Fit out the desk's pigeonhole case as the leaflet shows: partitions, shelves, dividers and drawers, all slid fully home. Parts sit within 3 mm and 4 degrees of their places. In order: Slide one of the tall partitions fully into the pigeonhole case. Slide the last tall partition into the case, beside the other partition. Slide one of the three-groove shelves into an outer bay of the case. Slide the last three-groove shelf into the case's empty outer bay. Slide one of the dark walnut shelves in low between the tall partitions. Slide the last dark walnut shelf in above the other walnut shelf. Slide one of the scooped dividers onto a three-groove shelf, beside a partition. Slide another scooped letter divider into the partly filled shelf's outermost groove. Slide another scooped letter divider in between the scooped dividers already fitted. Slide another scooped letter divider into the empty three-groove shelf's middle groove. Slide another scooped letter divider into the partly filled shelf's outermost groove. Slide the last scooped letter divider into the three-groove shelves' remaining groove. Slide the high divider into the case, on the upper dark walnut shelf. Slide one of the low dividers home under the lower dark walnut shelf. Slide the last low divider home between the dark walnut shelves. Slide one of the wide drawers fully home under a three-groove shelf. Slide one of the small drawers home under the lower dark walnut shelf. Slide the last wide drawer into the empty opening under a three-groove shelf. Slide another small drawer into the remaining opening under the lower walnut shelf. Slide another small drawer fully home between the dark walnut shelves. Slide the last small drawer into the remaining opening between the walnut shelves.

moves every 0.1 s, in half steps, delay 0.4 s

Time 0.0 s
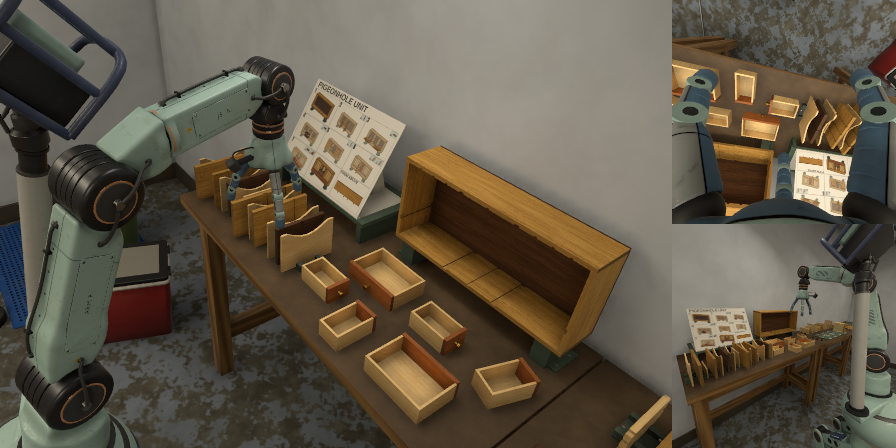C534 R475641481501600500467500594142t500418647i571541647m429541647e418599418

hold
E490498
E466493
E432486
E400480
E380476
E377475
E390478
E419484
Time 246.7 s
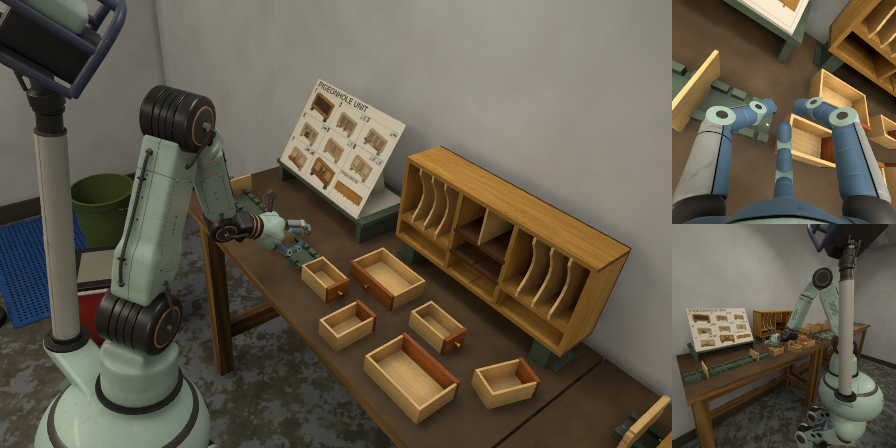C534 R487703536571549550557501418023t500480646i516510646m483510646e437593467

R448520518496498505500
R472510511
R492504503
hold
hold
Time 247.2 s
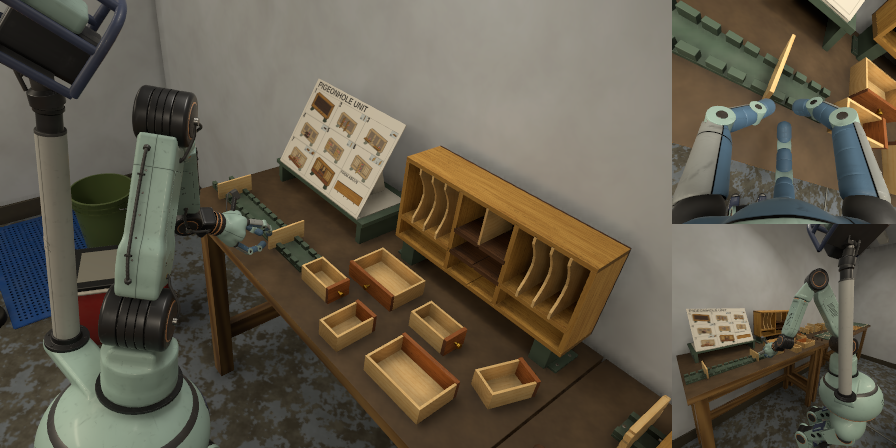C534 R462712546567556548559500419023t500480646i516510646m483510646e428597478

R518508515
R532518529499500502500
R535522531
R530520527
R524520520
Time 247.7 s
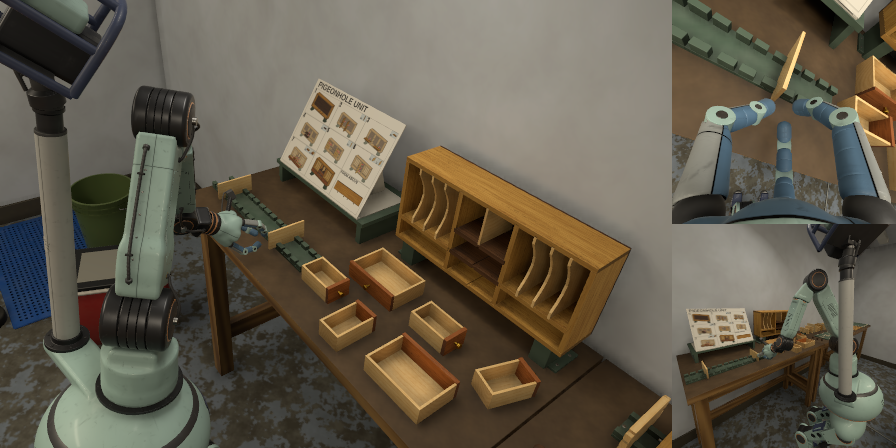C534 R460713547566557548559500419023t500480646i516510646m483510646e427598480

R520518516
R512510509
hold
hold
Rt500504500i497497500m504497500
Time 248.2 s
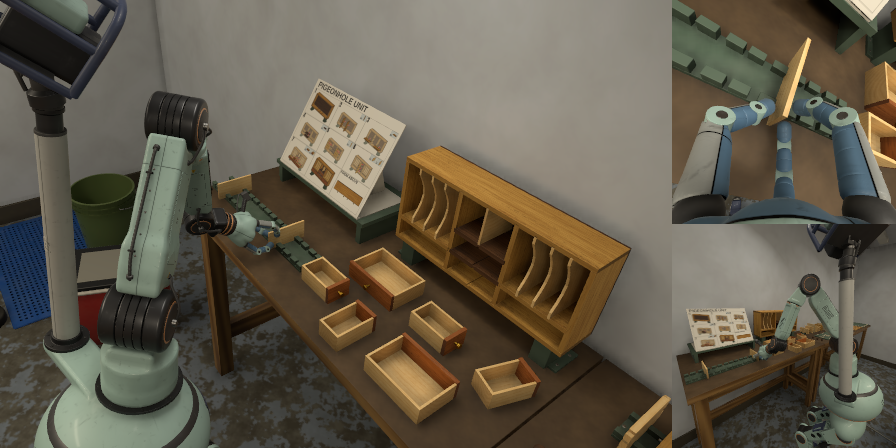C534 R468719554566558548559500419023t500480646i516510646m483510646e431603487

hold
Ri496497500
Rt500504500i496498500m504498500
Ri496498500m504498500
Rt500504500i496498500m504498500
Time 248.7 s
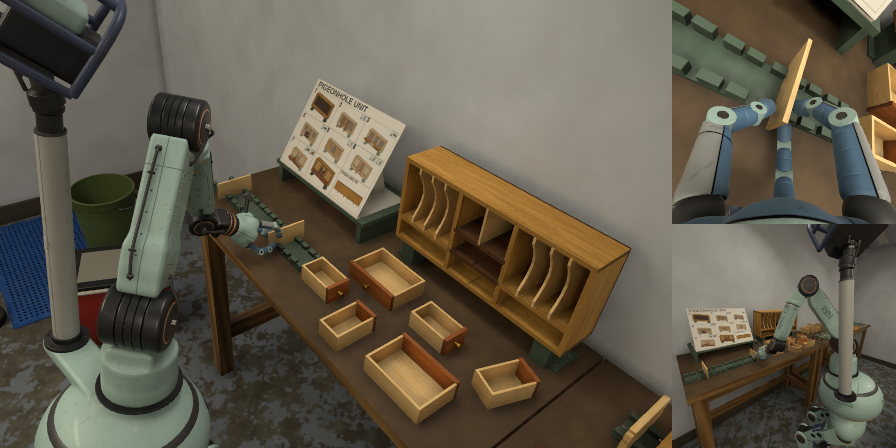C534 R469719555566558548559500419020t500482646i515509646m485509647e431604488

Rt500499500i496498500m505497500
Ri500499500m505497500
Ri501500500m505497500
Rt500501500i498499499m502498499
Rt500508497i490495495m508494494
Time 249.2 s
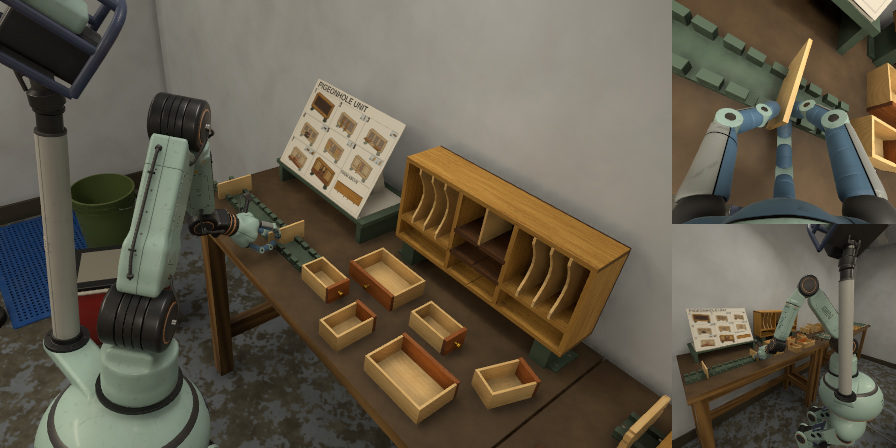C534 R469719555566558548559500419009t500486647i510506647m490506647e431604488

Rt500514494i483490490m515490489
R500498500t500516491i481489486m519488485
R500488500i482489487m518489486
R500476500t500515492m518489486
R496456499
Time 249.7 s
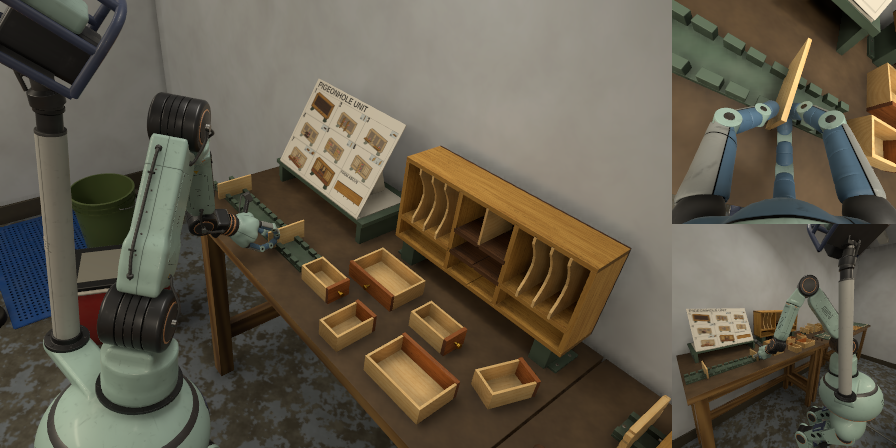C534 R469719555566558548559500419004t500486646i507504646m494504646e431604488

R493436495
R488412491
R491396486
R515412472501500498500
R549444457503500497500
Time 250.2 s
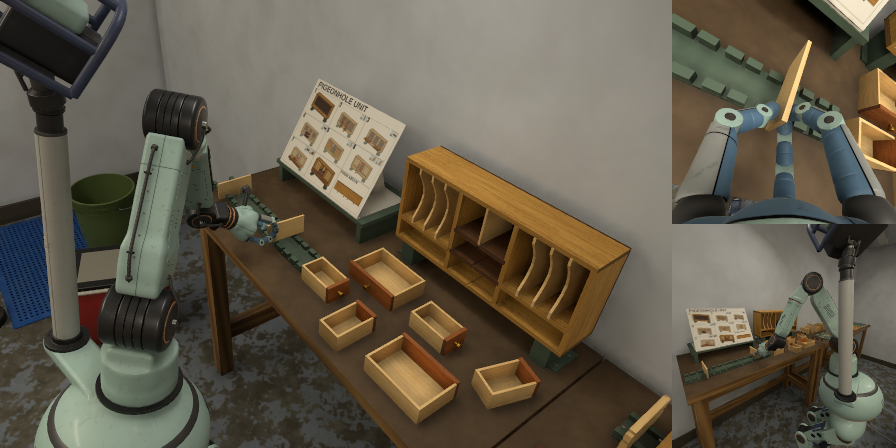C534 R469712555566558548559500419001t500487646i506504645m495504646e431601483

R577486444
R593518437503500499500
R597530432
R597530432501500498500
R597528432
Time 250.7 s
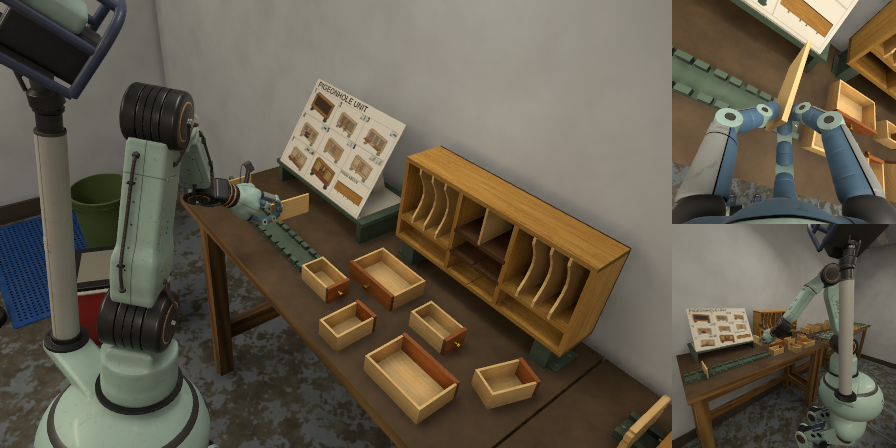C534 R474691547567556549559501419001t500487646i506504645m495504646e430590461

R594524434
R594520429
R591514430
R593510426
R593508426
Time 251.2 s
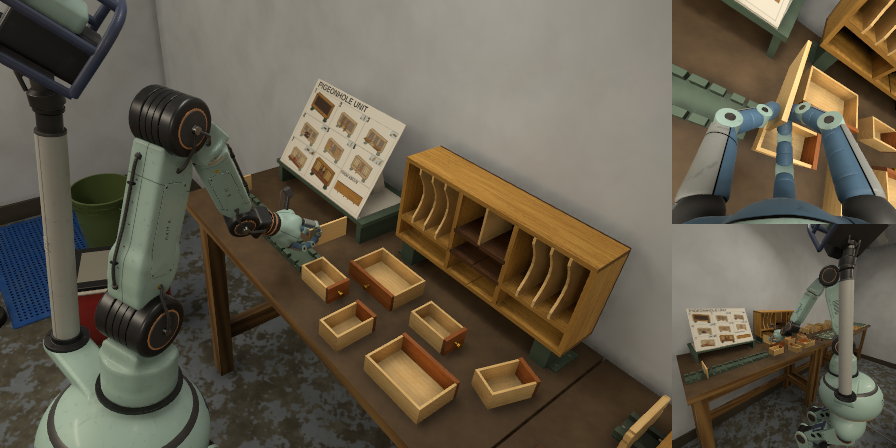C534 R501699528567555550559501420001t500487646i506504645m495504646e436590457

R592504424
R590500423501498498500
R591498419501496498500
R592498418502496501500
R592498418502496501500
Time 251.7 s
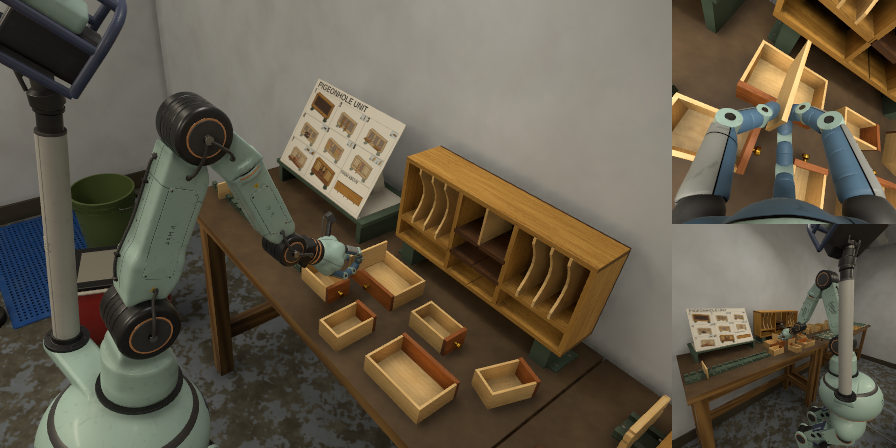C534 R527702507567555550559500420001t500487646i506504645m495504646e446592455

R590496421502496501500
R585496436
R576498454500498500500
R559498486
R544498513
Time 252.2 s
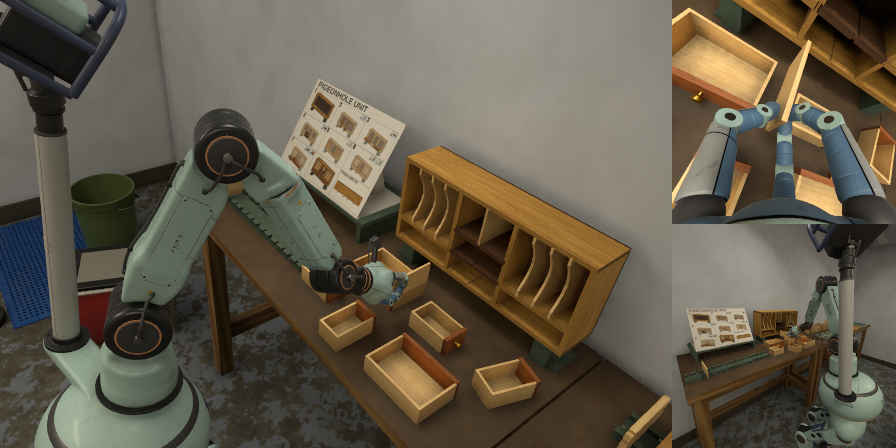C534 R552702484565555553562502422001t500487646i506504645m495504646e460596449

R524500516
R506500507500500500500
hold
hold
R505500504
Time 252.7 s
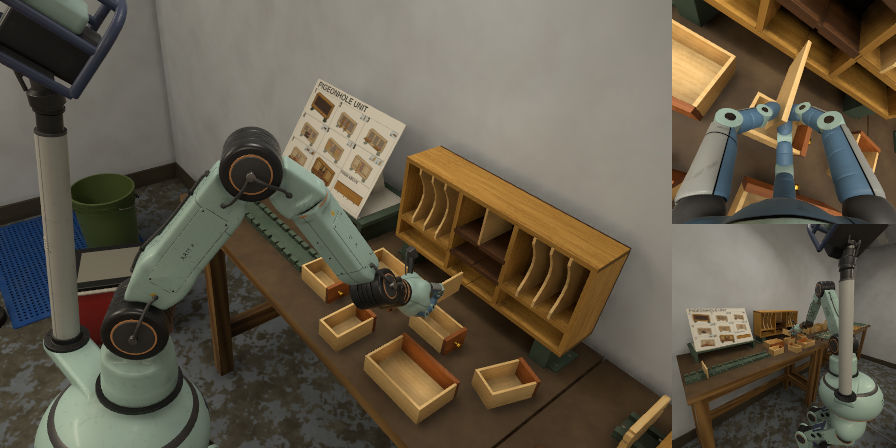C534 R569701478564555554563502423001t500487646i506504645m495504646e471602445

R510500508501502498500
R511502511499504497500
R511500511498504499500
R511500511500504500500
R510500508
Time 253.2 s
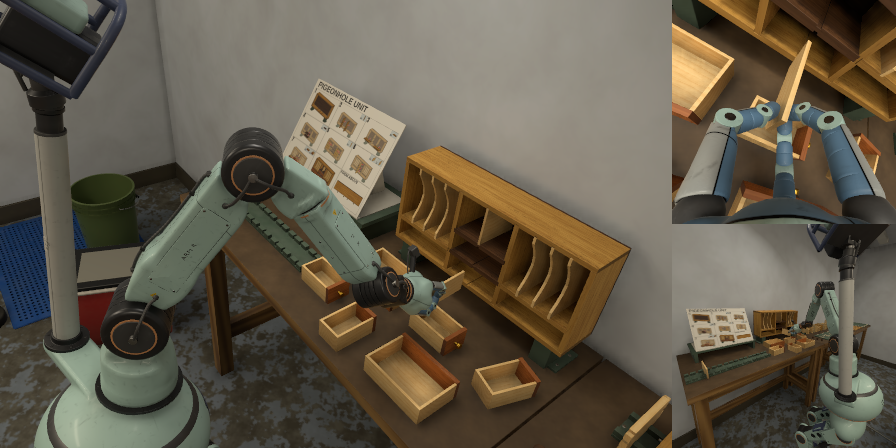C534 R570701479564555554563502423001t500487646i506504645m495504646e471602446

R508500507501502498500
R506500507
hold
hold
hold
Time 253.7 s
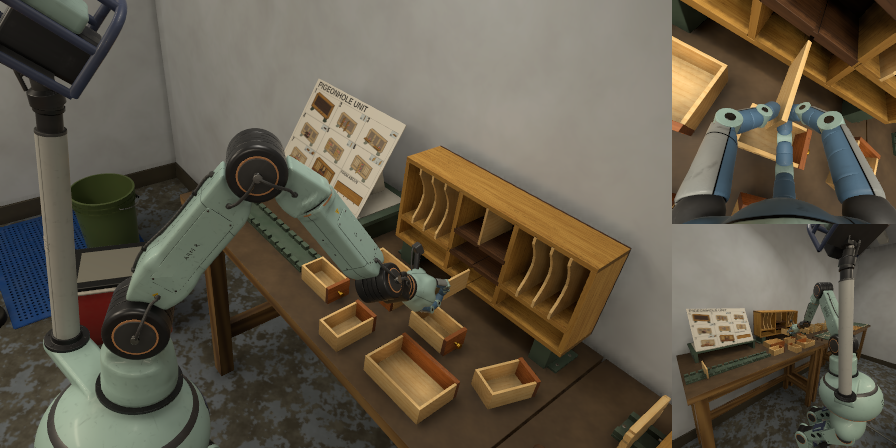C534 R573702481566555551561502421001t500487646i506504645m495504646e472603447

R502500501
R504502501
R507502505
R510500508
R513500509
R513500509
hold
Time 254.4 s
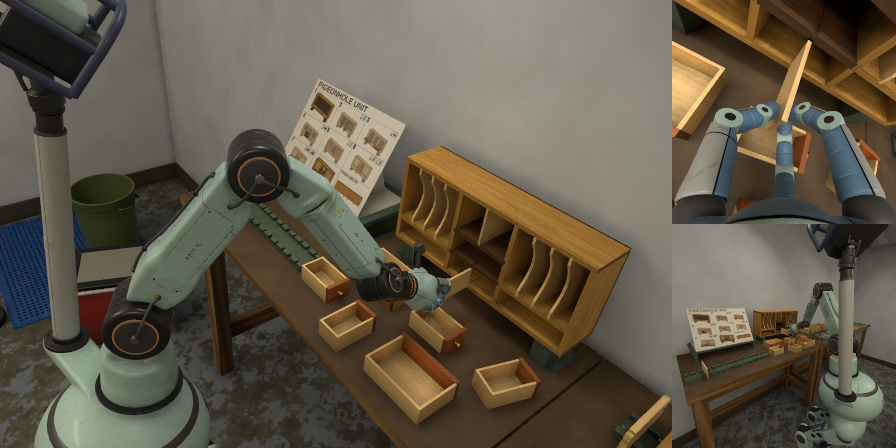C534 R574702482567554551560501420001t500487646i506504645m495504646e473604448

hold
hold
R515500510
R529500520
R535500526
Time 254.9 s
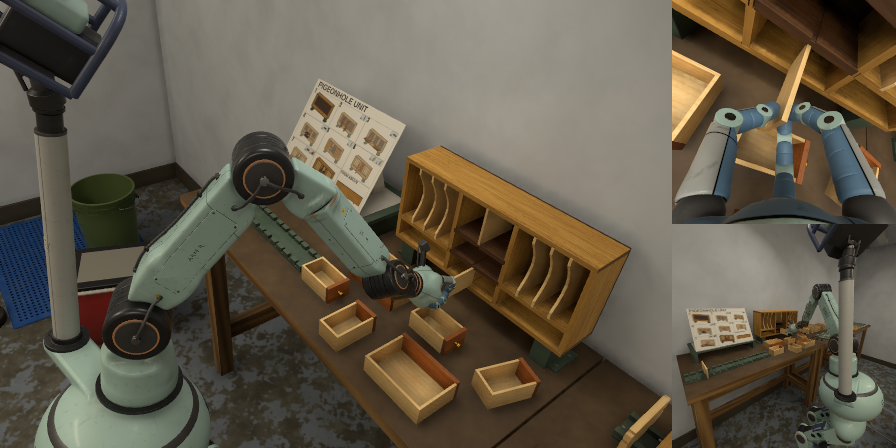C534 R577702484566554551560501420001t500487646i506504645m495504646e475605449

R537500527
R539500528
R537500527
R533500526
R528500522t500512494i486492491m514491490
